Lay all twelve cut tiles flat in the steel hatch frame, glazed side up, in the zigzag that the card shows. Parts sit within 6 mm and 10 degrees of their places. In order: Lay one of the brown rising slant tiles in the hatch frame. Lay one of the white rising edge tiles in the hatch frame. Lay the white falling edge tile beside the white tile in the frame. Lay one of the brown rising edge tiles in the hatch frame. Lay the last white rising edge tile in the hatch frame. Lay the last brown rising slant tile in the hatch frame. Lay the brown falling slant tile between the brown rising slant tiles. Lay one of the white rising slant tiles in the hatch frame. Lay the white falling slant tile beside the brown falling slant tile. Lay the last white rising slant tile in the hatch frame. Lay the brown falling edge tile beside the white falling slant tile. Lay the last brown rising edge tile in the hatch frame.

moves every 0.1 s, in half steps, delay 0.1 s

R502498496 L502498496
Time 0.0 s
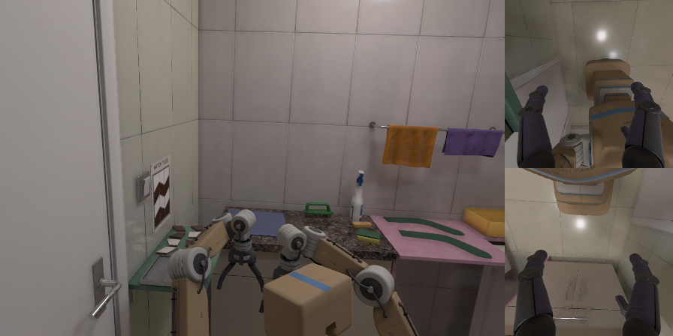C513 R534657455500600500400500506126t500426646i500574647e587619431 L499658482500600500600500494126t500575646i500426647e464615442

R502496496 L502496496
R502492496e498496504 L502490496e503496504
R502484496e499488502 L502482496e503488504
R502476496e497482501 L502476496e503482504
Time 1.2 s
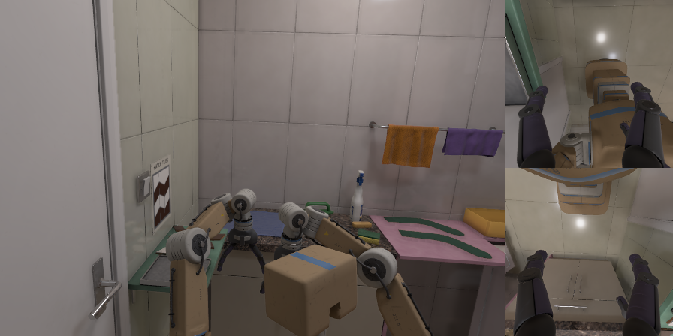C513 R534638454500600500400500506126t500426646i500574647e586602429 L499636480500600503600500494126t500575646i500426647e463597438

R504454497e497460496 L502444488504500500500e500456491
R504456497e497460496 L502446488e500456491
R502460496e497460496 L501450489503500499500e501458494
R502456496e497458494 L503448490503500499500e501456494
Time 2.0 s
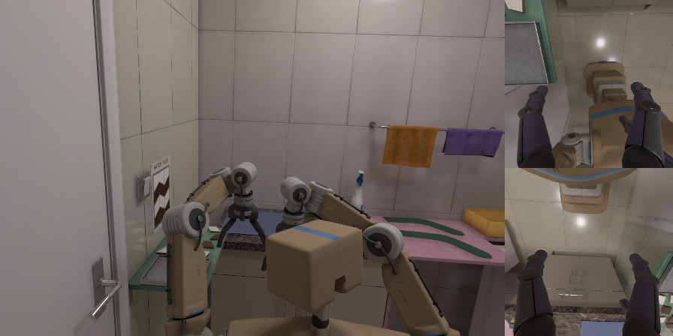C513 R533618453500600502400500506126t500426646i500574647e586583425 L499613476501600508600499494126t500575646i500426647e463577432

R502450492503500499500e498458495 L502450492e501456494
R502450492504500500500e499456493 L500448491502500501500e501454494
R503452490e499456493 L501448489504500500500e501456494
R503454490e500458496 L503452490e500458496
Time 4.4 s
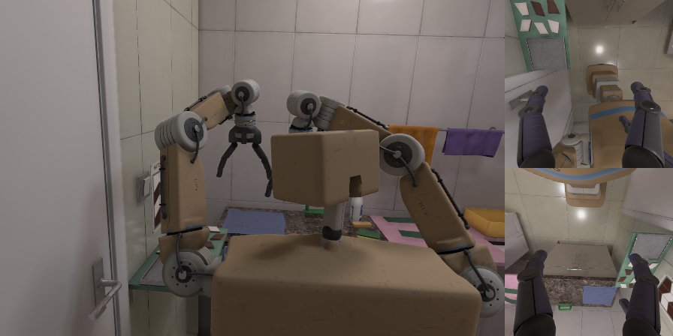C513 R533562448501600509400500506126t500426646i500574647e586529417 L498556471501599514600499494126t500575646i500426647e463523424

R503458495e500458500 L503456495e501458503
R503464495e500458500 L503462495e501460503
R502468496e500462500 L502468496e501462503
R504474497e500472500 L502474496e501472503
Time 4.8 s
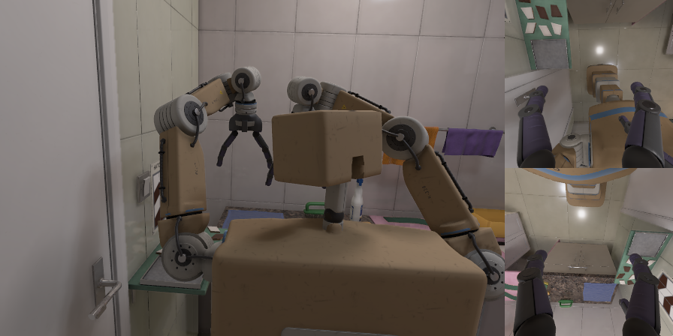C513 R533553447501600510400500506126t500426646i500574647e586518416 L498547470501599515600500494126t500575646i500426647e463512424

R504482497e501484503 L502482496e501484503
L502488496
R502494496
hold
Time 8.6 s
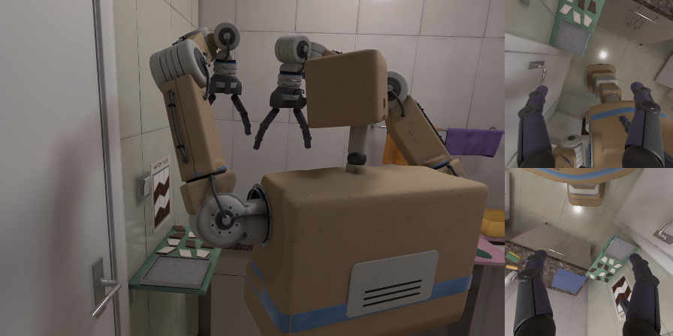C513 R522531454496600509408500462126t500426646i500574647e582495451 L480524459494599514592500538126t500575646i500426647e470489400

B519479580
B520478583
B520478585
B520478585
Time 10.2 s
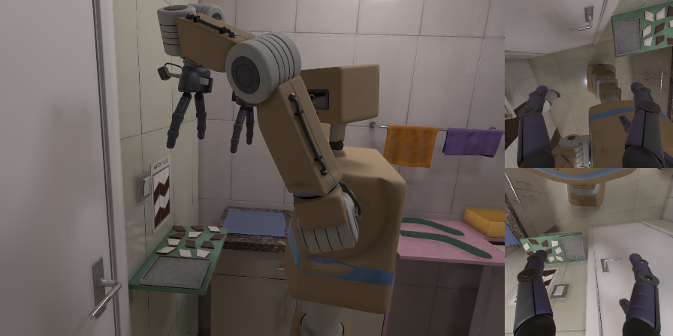C513 R496530448491600502478500402126t500426646i500574647e535495495 L468524418485599503522500598126t500575646i500426647e508489376

B515483563
B513484559
B512486553
B511487548
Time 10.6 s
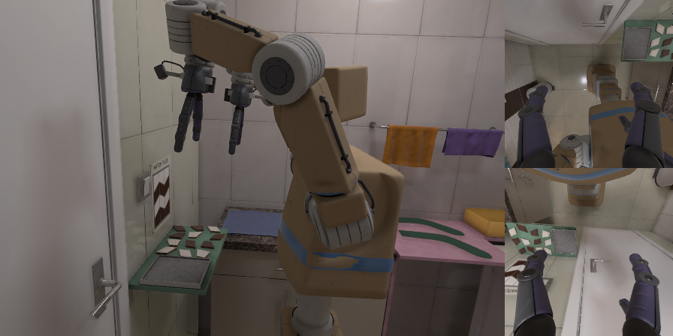C513 R492531445490600500497500400126t500426646i500574647e521495498 L470524409485599501503500600126t500575646i500426647e518489375

B510489542
B509490538
B507491531
B506493526
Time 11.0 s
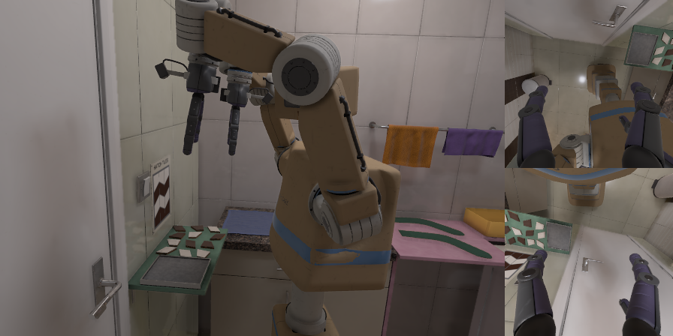C513 R490530442490600499510500401126t500426646i500574647e512495498 L473524403485599499490500599126t500575646i500426647e525489376

B504495519
B503496514
B502498507
hold
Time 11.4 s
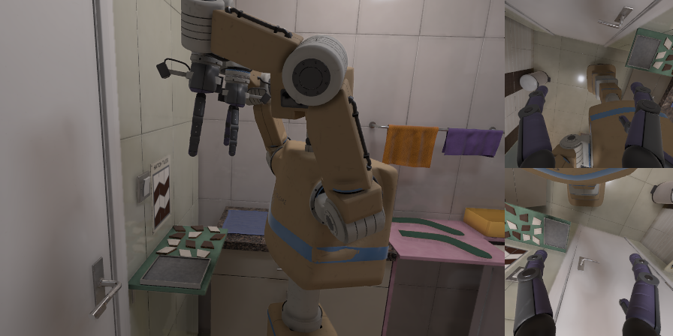C513 R489530440491600499517500401126t500426646i500574647e507495498 L474524401485599498483500599126t500575646i500426647e528489377

hold
hold
hold
hold
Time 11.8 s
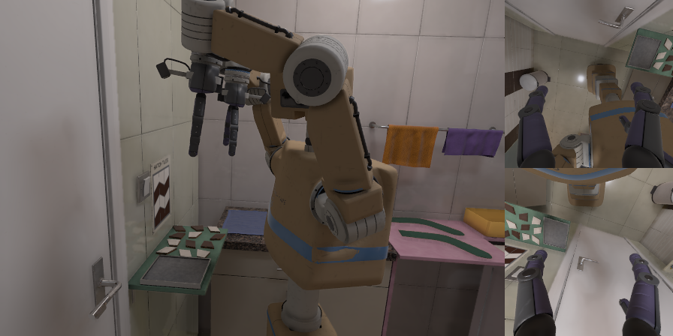C513 R489531440491600499517500401126t500426646i500574647e507495498 L474524400485599498483500599126t500575646i500426647e528489377

hold
hold
hold
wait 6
R501502507501506498500t500512500i500488500
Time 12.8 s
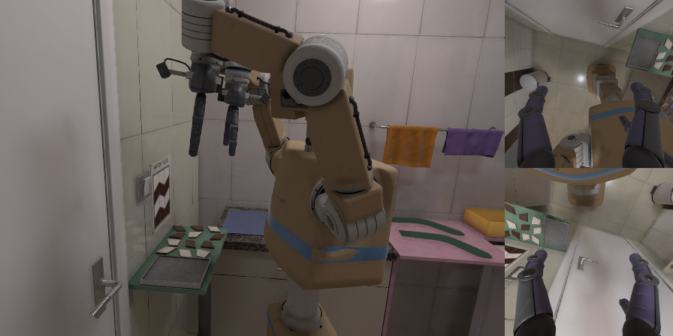C513 R489530440491600499517500401126t500426646i500574647e507495498 L474524401485599498483500599126t500575646i500426647e528489377

R499508511503514495500
R495522522505536487500t500510499i500490499e477506506
R488536535508558481500t500507499i500490499
R478550545511578476500t500506500i500489500
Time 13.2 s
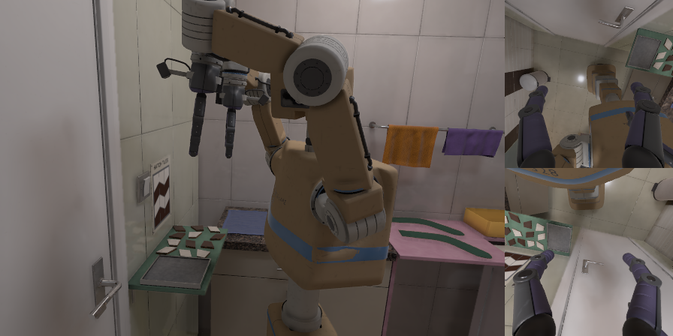C513 R488533442495600502504502400107t500438646i500561647e505495499 L474524400485599498483500599126t500575646i500426647e528489377

R473560554511594474500t500506500i500488500
R471564557511600479500t500506500i500488498
R471564559510600485500t500507500i500488494e504480543
R471566559507596490500t500508500i500487488e519476540
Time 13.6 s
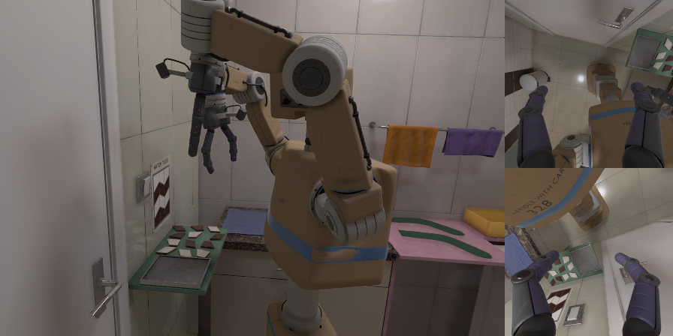C513 R483546452516599506444514418085t500446646i500548646e500494507 L474524401485599498483500599126t500575646i500426647e528489377

R471566559507590495500t500508499i500494493e526478537
R469570565509586500500t500508496i500496493e525480538
R469572570512578507500t500508492i500498496e516484538
R469574574512570511500e506490535
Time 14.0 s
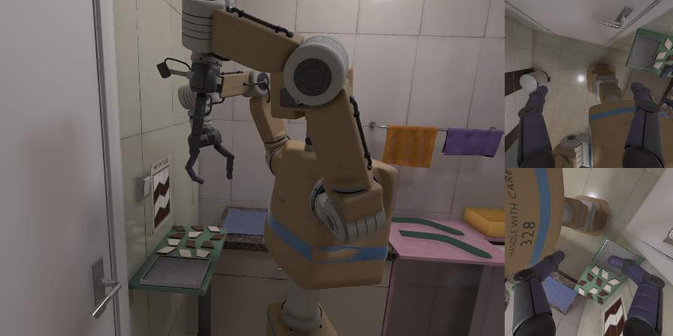C513 R476561464523597498406522473063t500456644i500536636e505489516 L474524401485599498483500599126t500575646i500426647e528489377

R473574576513564514500t500505494e497496530
R473576581515558515500t500504495e487502529
R474576579513552514500t500503496e472508530
R472578578509550512500t500502498i500498499e457516538
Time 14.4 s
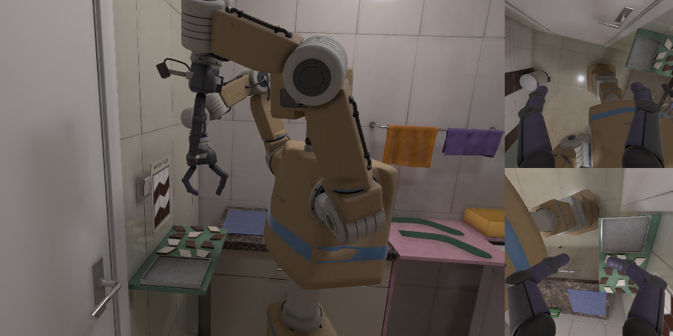C513 R469577480515599498404515523053t500464636i500534633e504488524 L474524401485599498483500599126t500575646i500426647e528489377

R471578580508548511500t500502502i500493498e444524545
R471578580506548510500t500500499i500501500e434536555
R472578578505548507500t500500498i500502501e429548564
R474578579503548504500e431558570
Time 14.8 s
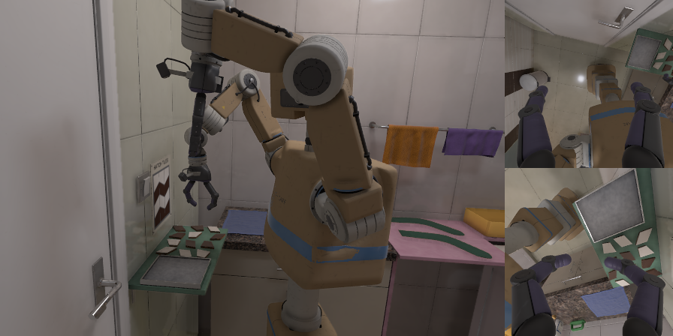C513 R462595497507600500418506557047t500466635i500530632e493493535 L474524401485599498483500599126t500575646i500426647e528489377

R476578578501550503500e437566575
R477576576501554503500i500501500e445574577
R477576576503556504500e455580576
R475576575503558504500e464584571
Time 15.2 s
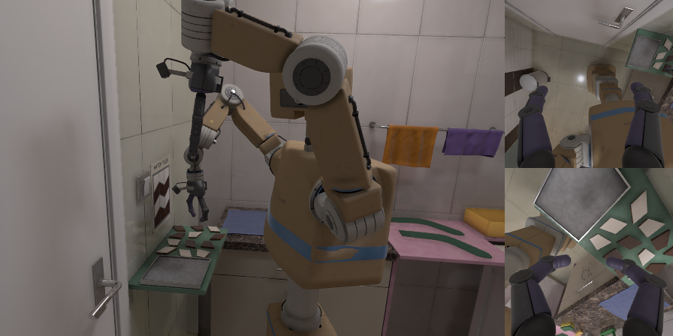C513 R456614517506600499450504586051t500466632i500533633e478511555 L474524401485599498483500599126t500575646i500426647e528489377

R475578573503560504500e471590571
R470576568503562504500e478596566
R469572563503560504500e487594559
R470562556502556505500e495584547
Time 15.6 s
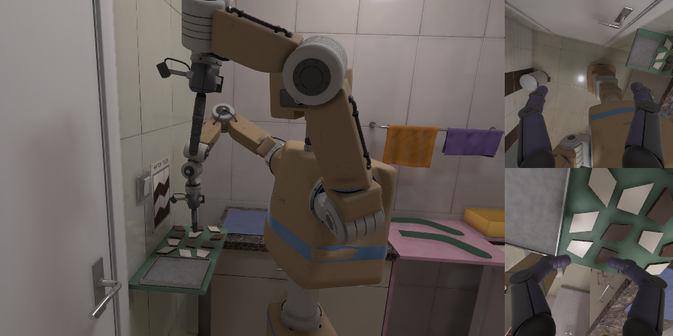C513 R451629531504600499487502599051t500466632i500534633e474525567 L474524401485599498483500599126t500575646i500426647e528489377

R474552548502548505500e501570537
R481536535502534505500e500552521
R489522524503522504500e501538514
R496512512503514504500e499526506
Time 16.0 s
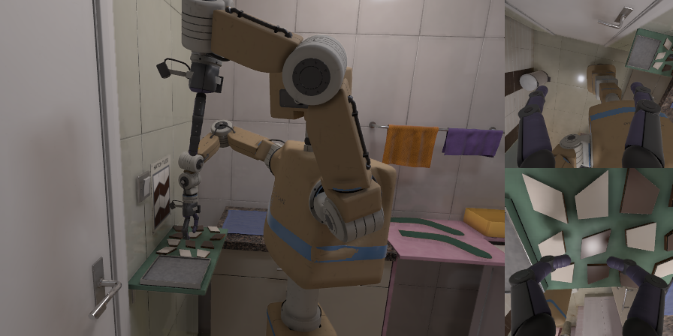C513 R445641542501600499521501598051t500466632i500534633e474540576 L474524401485599497483500599126t500575646i500426647e528489377

R500504504e500516504
hold
R501496498500500500500
hold
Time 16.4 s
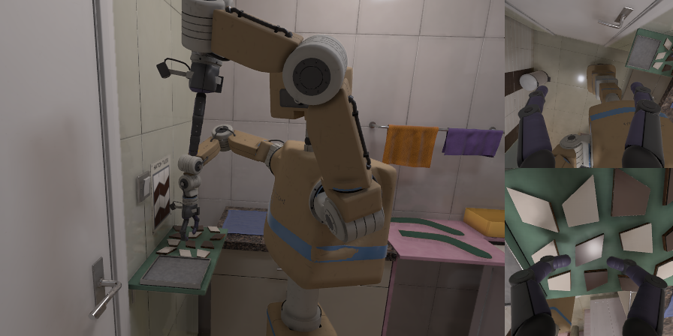C513 R444643544500600500527500596051t500466632i500534633e475544578 L474524401485599497483500599126t500575646i500426647e528489377

hold
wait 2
R505496496
R506494497
hold
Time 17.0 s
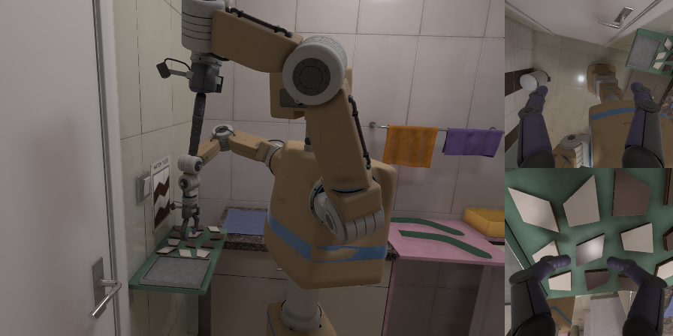C513 R444643544500600500527500596051t500466632i500534633e475544577 L474524401485599497483500599126t500575646i500426647e528489377

hold
R504504497
R506512497e497516501
R505522498e496528503
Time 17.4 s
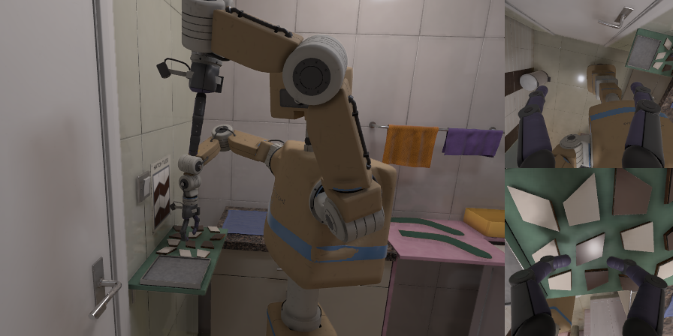C513 R444644544500600500527500596051t500466632i500534633e475544577 L474524401485599497483500599126t500575646i500426647e528489377

R504526500e496532500
R504524500e498528504
R504520497t500505498i500494498e498524499
R504512497i500490498
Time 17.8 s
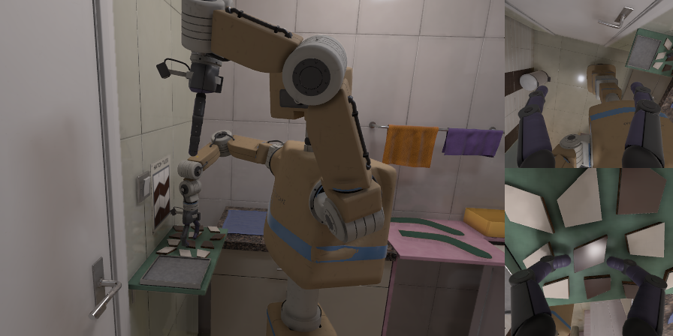C513 R445650544500600500527500596051t500466632i500533633e474550578 L474524401485599497483500599126t500575646i500426647e528489377

R504504497t500504498i500496498
R503500499t500497501i500499499
Rt500499501i500496498
Rt500501501i500493498
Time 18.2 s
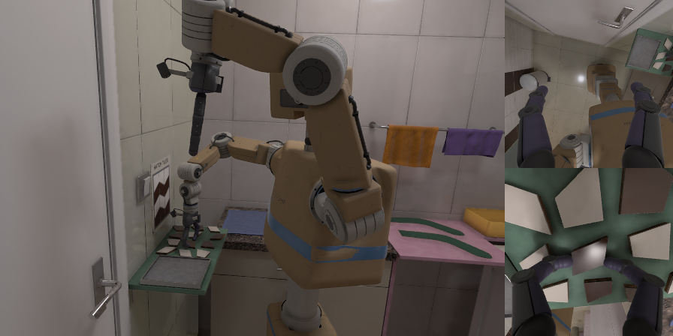C513 R445651544500600500527500596044t500468631i500529631e474552578 L474524401485599497483500599126t500575646i500426647e528489377

Ri500495499
R503496499t500504498
R503490499
R503482499i500496499
R504470497i500495499
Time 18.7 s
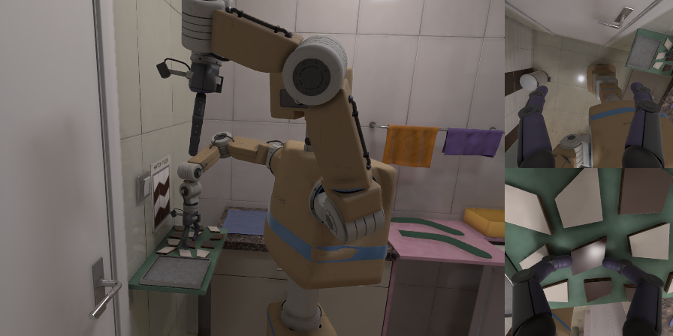C513 R445650544500600500527500596042t500469631i500527631e474552578 L474524401485599497483500599126t500575646i500426647e528489377

R504464493
R500466479500498500500i500494498
R497474464500496500500
R494484440500492500500
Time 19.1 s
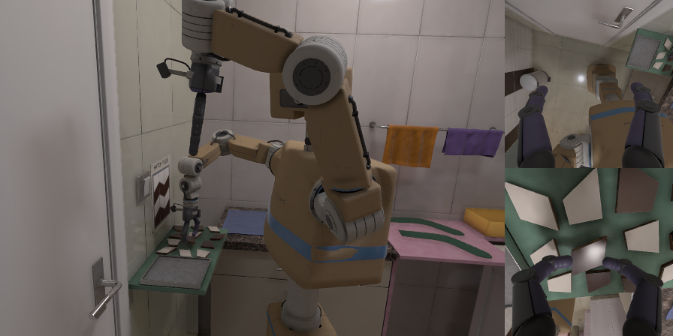C513 R445644541500600500526500596042t500469631i500527631e474548577 L474524401485599497483500599126t500575646i500426647e528489377

R491492416500488500500
R489496401500484500500
R488496396500484500500
R490496399499486502500
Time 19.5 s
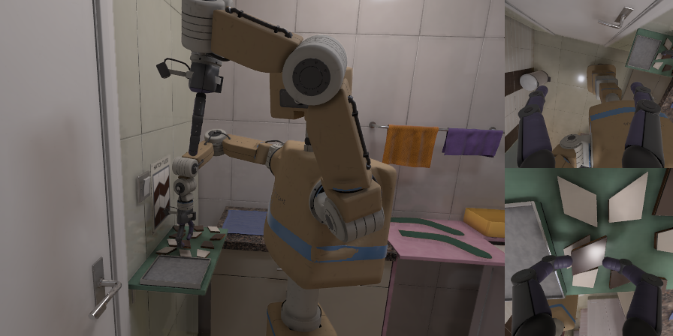C513 R442643526500600500519500598042t500469631i500527631e467548566 L474524401485599497483500599126t500575646i500426647e528489377

R492496409499486502500e472498421
R494498431500490500500e480498432
R496500457500494500500e489498458
R500500479
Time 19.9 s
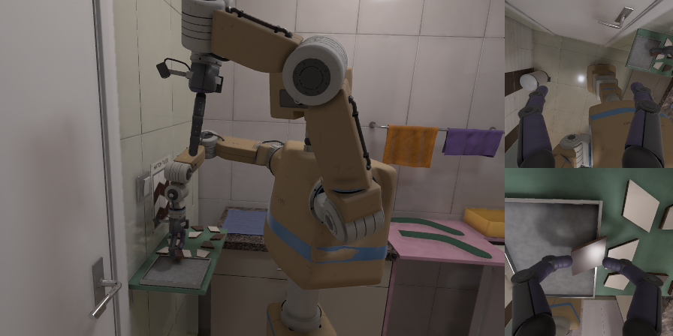C513 R440643507500600501509499600042t500469631i500527631e460548550 L474524401485599497483500599126t500575646i500426647e528489377

R501498494497498501500
hold
hold
hold
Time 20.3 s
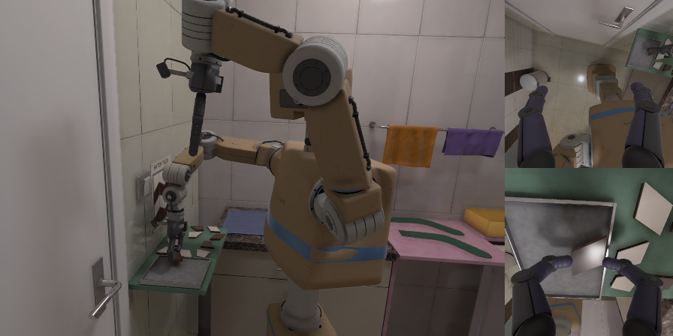C513 R439643504500600499507501600042t500469631i500527631e460548547 L474524401485599497483500599126t500575646i500426647e528489377

hold
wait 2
R504498502
R503498504
hold
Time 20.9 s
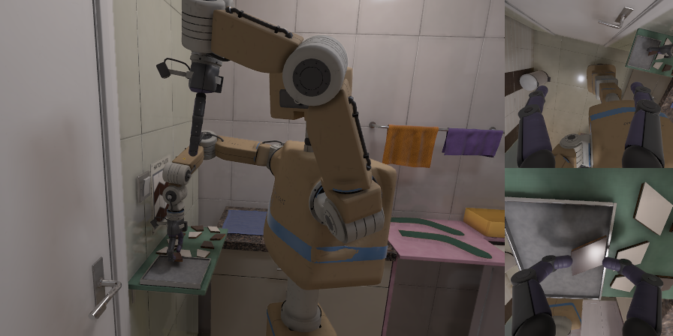C513 R439643504500600499507501600042t500469631i500527631e460548548 L474524401485599498483500599126t500575646i500426647e528489377

hold
hold
R504502500502500501500
R505508503
R505510503
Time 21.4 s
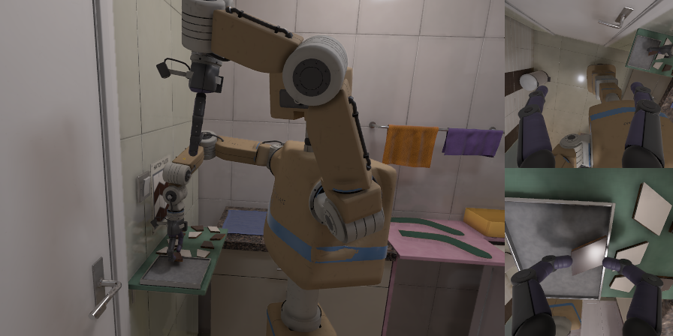C513 R439644505500600500507500600042t500469631i500527631e460548548 L474524401485599497483500599126t500575646i500426647e528489377

R504508502
R503506504
R503504504i500496499
R503502504t500501500i500498500
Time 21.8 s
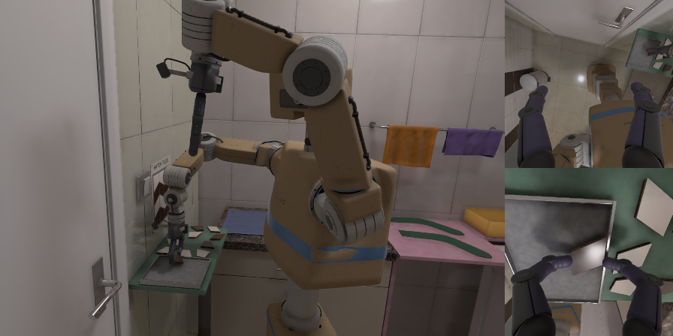C513 R439646505500600500507500600042t500469631i500527631e460550548 L474524401485599497483500599126t500575646i500426647e528489377

R504500502t500499502i500501500
Rt500499501
R503498499t500499501i500503500
Rt500501498i500504500
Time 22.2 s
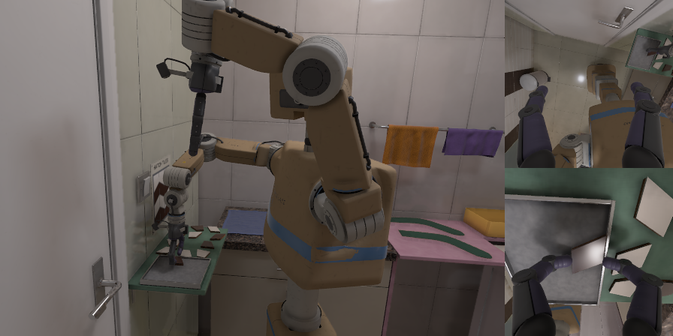C513 R440647506500600500507500600043t500468632i500527631e460550548 L474524401485599497483500599126t500575646i500426647e528489377

Rt500501498
hold
R504492502
R504488502500502500500t500499500
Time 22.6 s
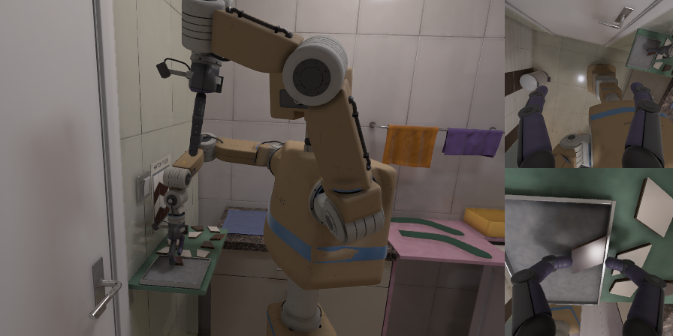C513 R439647506500600500507500600045t500469630i500531631e460550548 L474524401485599497483500599126t500575646i500426647e528489377

R501486507502506501500
R496484516501510503500t500508500i500494499
R489488542502524508500t500510500i500488500
R481494569504542514500t500513500i500488500
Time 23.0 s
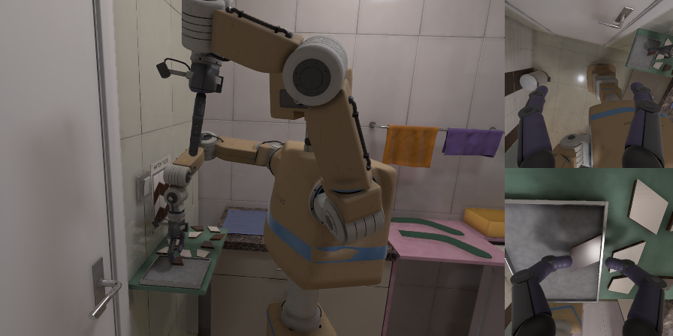C513 R439645507499600501511500599043t500470630i500530631e460548550 L474524401485599498483500599126t500575646i500426647e528489377

R473498597506560519500t500509500i500489500
R469498613508568523500t500498499i500498498
R468500614512570520500t500497500i500496500
R470500602514564517500t500501500
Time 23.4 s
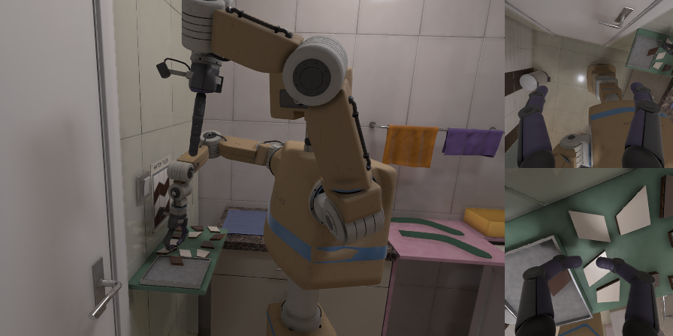C513 R432644530486599509555500584021t500480630i500518630e465549564 L474524401485599498483500599126t500575646i500426647e528489377

R477502576511550513500
R485504549509532509500t500501500i500499500
R494504524506516506500t500502499i500496498
R501500507t500503500i500499500
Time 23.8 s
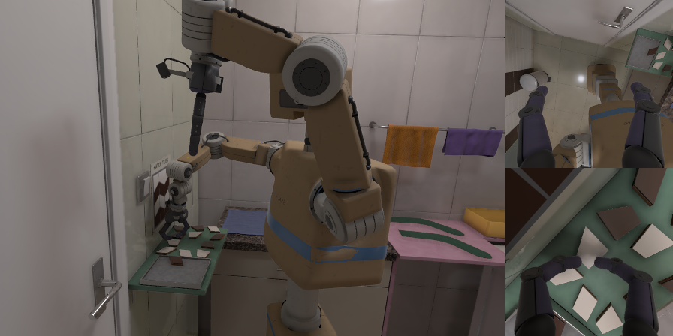C513 R427645545484596521579500561017t500481630i500515631e466551566 L474524401485599497483500599126t500575646i500426647e528489377

Rt500502500i500497499
R503498499t500501501i500501501
hold
hold
Ri500501500
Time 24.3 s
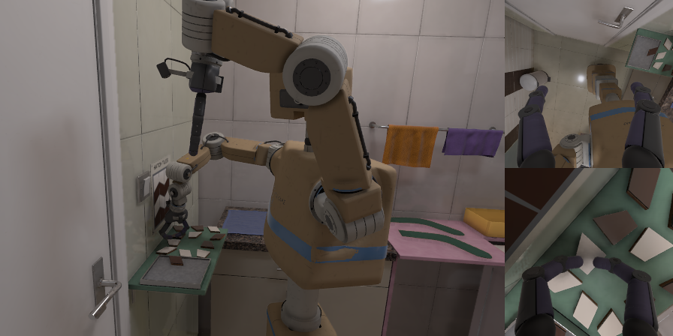C513 R427646546483596522579500561013t500484630i500514631e466551566 L474524401485599497483500599126t500575646i500426647e528489377

hold
R504496497
hold
R504496497
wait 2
R502506496
R502514496
R503516499
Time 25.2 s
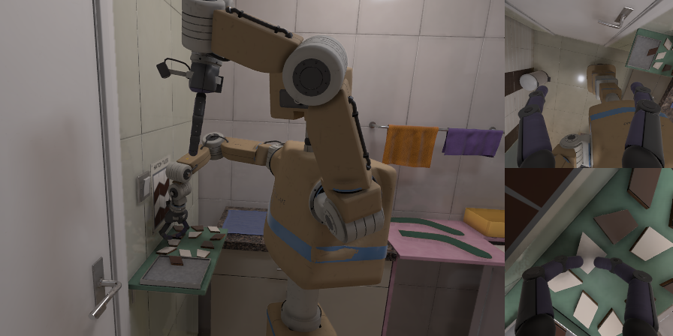C513 R427647545483596522579500561014t500484631i500515631e466552566 L474524401485599497483500599126t500575646i500426647e528489377

R502510501
R503506499
R504504497
R508502498
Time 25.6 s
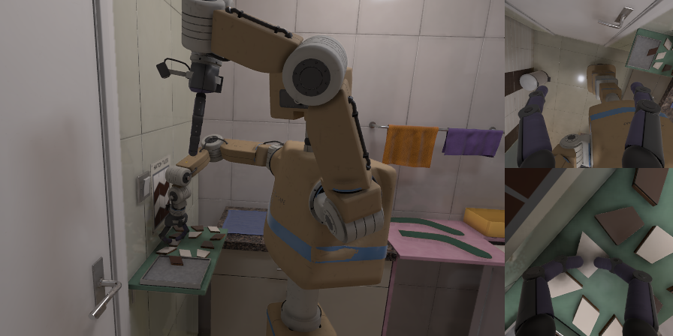C513 R427650545483596522579500561014t500484631i500515631e466554565 L474524401485599497483500599126t500575646i500426647e528489377

R514498499
R522498498
R526498498
R530498498e503492504
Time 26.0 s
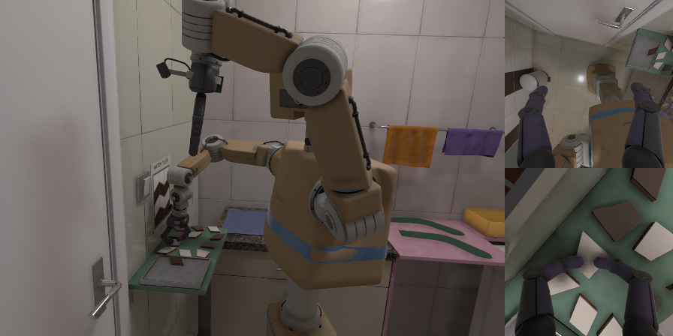C513 R429650545483596522579500561013t500484630i500515630e466554566 L474524401485599497483500599126t500575646i500426647e528489377

R533498497e503492504
R533498497e501500503
R529498497
R523498499
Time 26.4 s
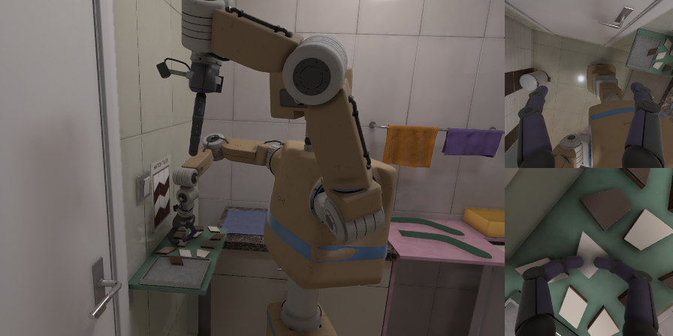C513 R436650544483596522579500561013t500484630i500515630e467553568 L474524401485599497483500599126t500575646i500426647e528489377

R517496498
R510492499
R504484497t500494500i500506500
R503476499500496500500t500483500i500518501
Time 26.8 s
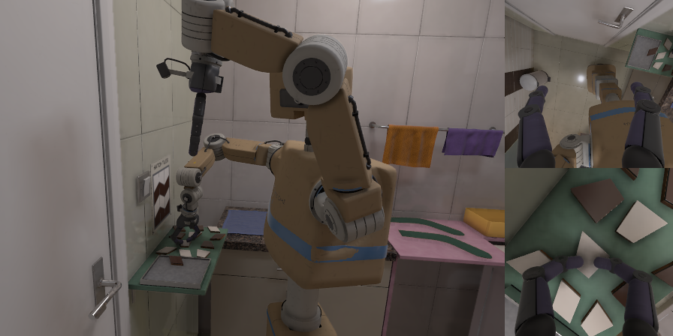C513 R438650544483596522579500561014t500484630i500515630e468553569 L474524401485599497483500599126t500575646i500426647e528489377

R503472499499488497500t500483502i500518502
R503478499495474493500
R502486501490456490500t500496501
R504492502488440484500
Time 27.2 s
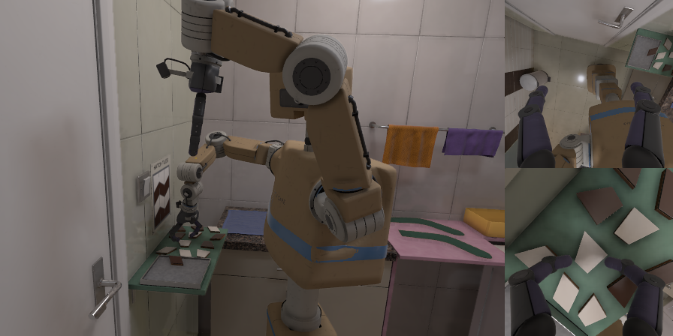C513 R438645544483597519573499568048t500467632i500532632e470550572 L474524401485599497483500599126t500575646i500426647e528489377

R502496501487430482500
R500496500489428478500
R500498500493434480500
R501500498495448484500
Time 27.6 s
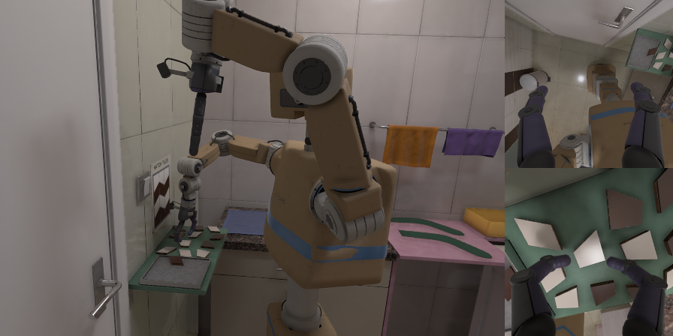C513 R439645544492600504533499594051t500466632i500533632e474550578 L474524401485599497483500599126t500575646i500426647e528489377

R502500496499464490500
R503500499500482496500
R503500499501494498500
hold
